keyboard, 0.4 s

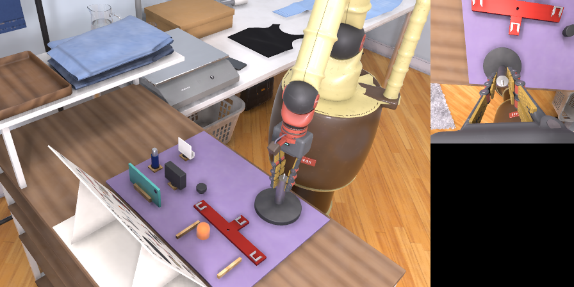R 228 810 856, 0 100 0, -76 0 65, 25. Camera 1741, 3 62 78, 100 -5 0

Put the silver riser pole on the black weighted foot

> a1 e38 x8
